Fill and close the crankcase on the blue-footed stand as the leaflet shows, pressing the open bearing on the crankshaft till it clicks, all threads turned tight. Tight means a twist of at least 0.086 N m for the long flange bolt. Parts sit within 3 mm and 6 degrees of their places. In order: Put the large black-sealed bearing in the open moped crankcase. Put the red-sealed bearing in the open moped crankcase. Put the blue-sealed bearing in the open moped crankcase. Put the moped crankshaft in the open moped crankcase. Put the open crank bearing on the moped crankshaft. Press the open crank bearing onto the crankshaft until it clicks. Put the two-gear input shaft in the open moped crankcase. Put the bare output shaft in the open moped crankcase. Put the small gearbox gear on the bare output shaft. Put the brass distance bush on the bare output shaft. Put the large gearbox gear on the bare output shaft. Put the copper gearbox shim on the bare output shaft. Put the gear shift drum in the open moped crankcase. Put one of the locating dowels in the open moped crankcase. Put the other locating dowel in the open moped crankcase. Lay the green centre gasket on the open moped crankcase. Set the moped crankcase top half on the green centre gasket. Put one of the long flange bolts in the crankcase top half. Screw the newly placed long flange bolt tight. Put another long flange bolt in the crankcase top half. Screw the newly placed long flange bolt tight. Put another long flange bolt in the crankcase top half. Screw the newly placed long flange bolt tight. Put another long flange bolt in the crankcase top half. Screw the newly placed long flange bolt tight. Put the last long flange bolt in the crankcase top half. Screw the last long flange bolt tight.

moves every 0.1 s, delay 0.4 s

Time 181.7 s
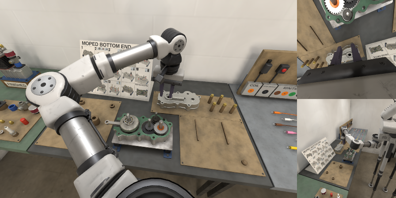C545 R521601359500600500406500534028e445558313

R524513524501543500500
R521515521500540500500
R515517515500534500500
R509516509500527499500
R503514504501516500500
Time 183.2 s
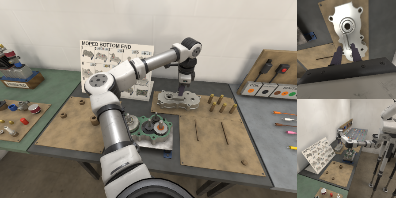C545 R541615379500600500512500599028e466569330

R500520500
R500512500
R500505500
hold
hold
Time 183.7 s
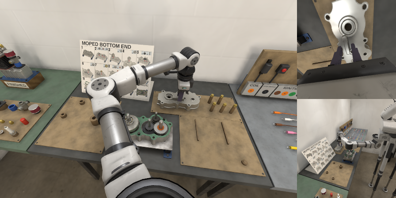C545 R541626379500600500512500599028e466574330

R500500500500500500472
hold
hold
hold
hold
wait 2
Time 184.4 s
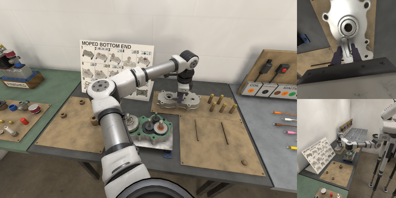C545 R541628379500600501512500599028e466575330

hold
R500487499
R499473498
R495455495e496481497
R489442488e489479493
R481442480e480468486
R475449474e472460478
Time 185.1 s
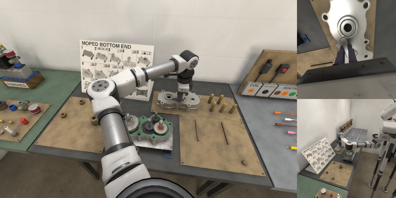C545 R541627378500600500512500599012e466575329

R470458468e468467474
R467462465e465468468
R464467462e464467462
R463470460e464475460
R463473459e464487460
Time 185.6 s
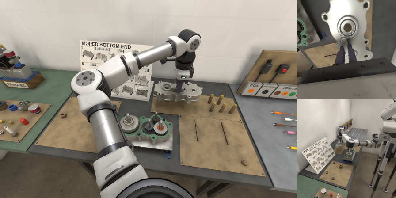C545 R534604371500600500512500599012e459562324

R462475459e466493460
R462477459e467495457
R462478459e469496454
R462483460e472489446
R465490463e475492446
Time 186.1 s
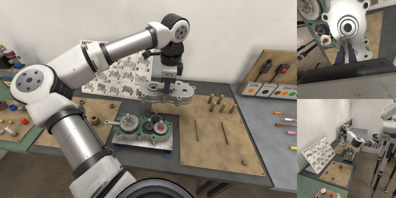C545 R517589351500600500512500599012e441550306

R475503472e481502460
R485512483e487510477
R493514493e492510489
R497509497e496507496
R500503499e498503499
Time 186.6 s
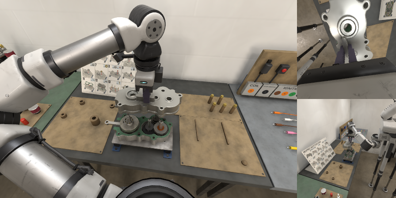C545 R498581331500600500512500599012e426547282

Re499500499
hold
hold
hold
R500502500
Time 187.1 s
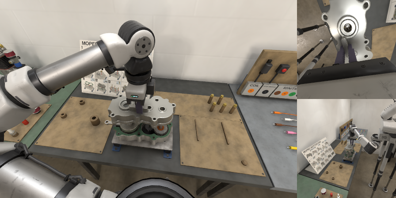C545 R494587326499600500512500599012e422551276

R500508500
R500515500
R500518500
R500519499
R500518499
R500513499
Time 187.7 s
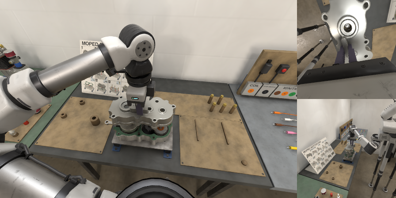C545 R494590326500600500512500599012e422552276

R500508500
R500502500
hold
hold
hold
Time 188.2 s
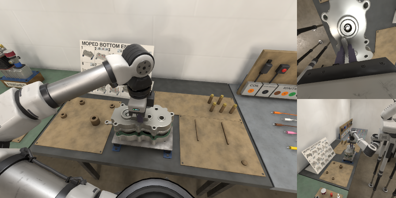C545 R494600326499600500512500599012e420557276

hold
R500500500
R500503500
R500505500
R500505500
R500505500
R500505500
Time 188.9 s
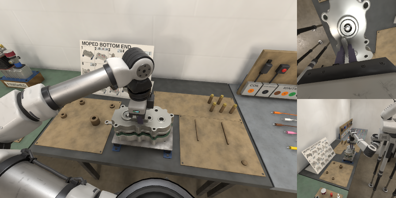C545 R494602326499600500512500599012e420558276

R500504500
R500501500
R500500500501500500500
hold
hold
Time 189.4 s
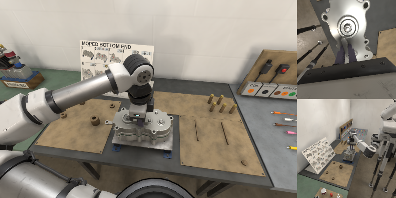C545 R494606326500600500512500599012e420560276

R500503500500500500515
hold
hold
hold
hold
hold
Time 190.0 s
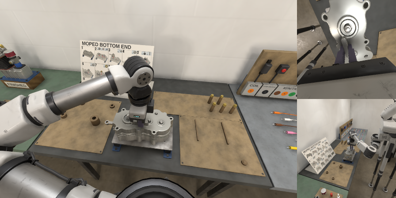C545 R494607326500600501512499599012e420561276

hold
hold
R500490500
R501479500
R502472501500497500500
R505474503500493500500
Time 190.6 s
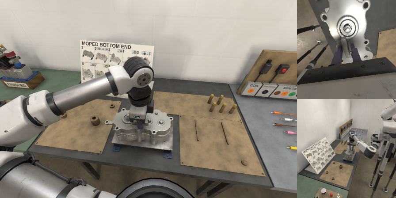C545 R494608326500600501512499599026e420561276

R514481507500488500500
R524490512500483500500
R536499517500477500500
R544505521500472500500
R548508523500469500500e533488547
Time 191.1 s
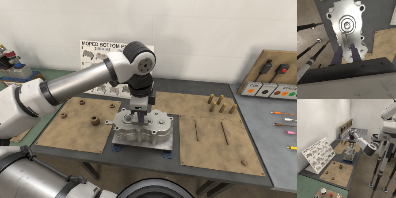C545 R495597327500600501505499600027e421556277

R549509523500468500500e534497548
R549509523500469499500e536507549
R549508523501469500500e539502543
R549509523501469500500e541506541
R549509524501469500500e543508538
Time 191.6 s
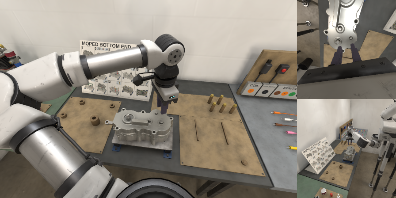C545 R516598337499600500461500592027e433545294

R549509524500469499500e544505533
R549509524501468500500e546498527
R549508523501468500500
R549508523501469500500
R549509524501469499500
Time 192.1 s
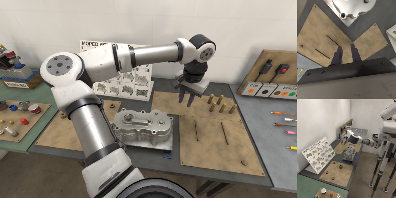C545 R541602349499600500418500558027e454547317

R549510524501469500500
R548511523500469500500
R545512522500470500500
R534517517501475499500
R522520511501481499500
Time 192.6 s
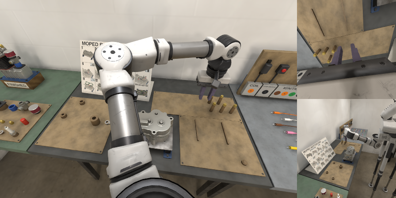C545 R566606361500600500400500506027e479546329

R510517506501489500500
R503511503501495500500
R500506500
hold
hold
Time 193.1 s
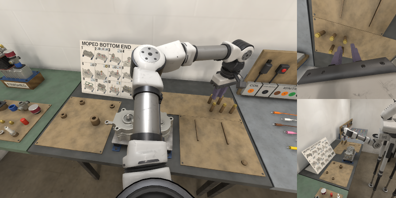C545 R584614369500600500407500463027e500550334

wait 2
R500506499
R501513498
R501517498
R501515499
R501511500
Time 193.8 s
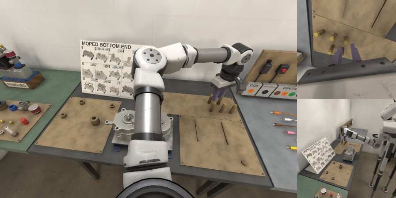C545 R584616370500600501408500461027e501551334

R501507500
R500504500
hold
hold
R500499500499500500473
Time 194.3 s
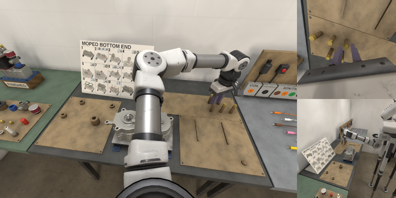C545 R585623369500600500408500461027e502554335

hold
R500500500500500500500
hold
R500500500
hold
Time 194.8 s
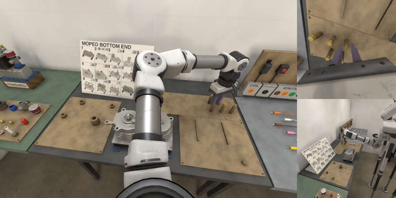C545 R585624369500600500408500461027e502555335

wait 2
R500488500500497500500
R500476500500494500500
R500468500500492500500
R500467500500492500500
R499469500500492500500
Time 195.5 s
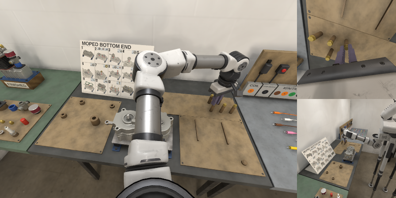C545 R585624369500600500408500461012e502555335

R495470499500492500500e495492497
R484474496500491500500e483497498
R471478492500490500500e470497497
R458483487500488500500e457500495
R450487484499487500500e451501492
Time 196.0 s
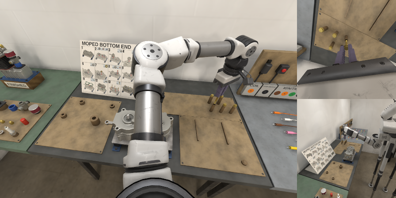C545 R584608369500600500414500448012e502548333

R446489484499486501500e446496485
R445489484499486501500e449491480
R446489483499486501500e449499480
R446490483499485500500e449507479
R446490484500485500500e451505475
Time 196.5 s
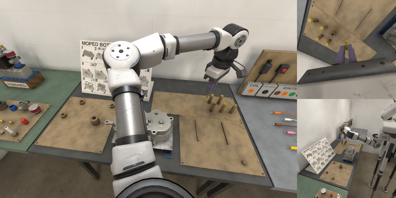C545 R566598363501600500427501432012e484547330

R445490484500485500500e453499469
R445489483499486501500e456496465
R445489483499486501500e459496462
R446490484499486500500e461498460
R446490484499485500500e463499458
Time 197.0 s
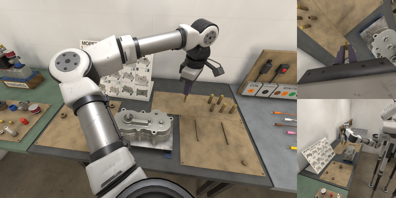C545 R538593354500600501447501415012e458546319

R447491484499486500500e467500457
R450494485500487500500e471503458
R461502488500489501500e478506467
R474510492500492501500e486507479
R488513497499495500500
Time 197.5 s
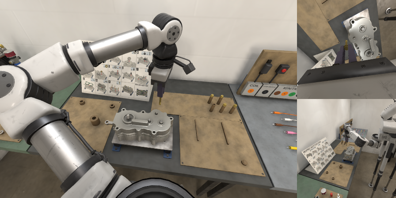C545 R510587346500600500470500404012e437545299

R496511499
hold
hold
hold
hold
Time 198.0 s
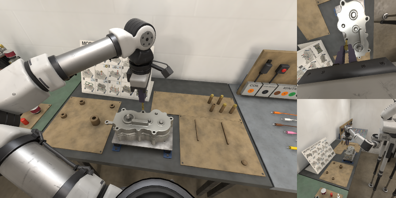C545 R495590341500600500485500401012e427548284

hold
R500503500
R500506499
R500509499
R500509500
R500507500
hold
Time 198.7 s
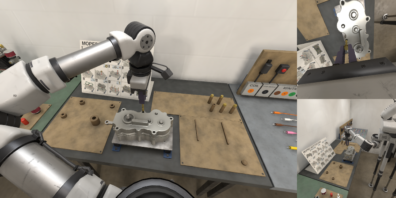C545 R495592341500600500485500401012e426549284

hold
hold
R500504500
R500510500
R500517500
R500520500
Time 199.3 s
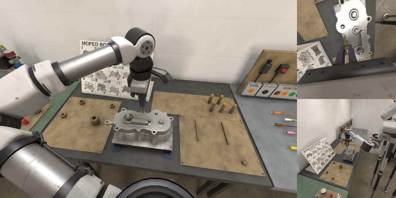C545 R495595341500600500485500401012e426550284

R500519500
R500515500
R500510500
R500506500
hold
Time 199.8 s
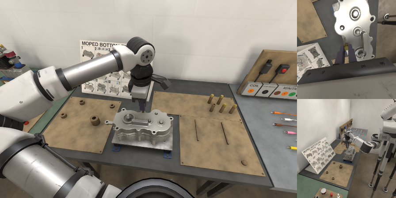C545 R495602341500600500485500401012e425552285

hold
R500503500500522500500
R500503500500545500500
R500503500500557499500e497524506
R500503500500558499500
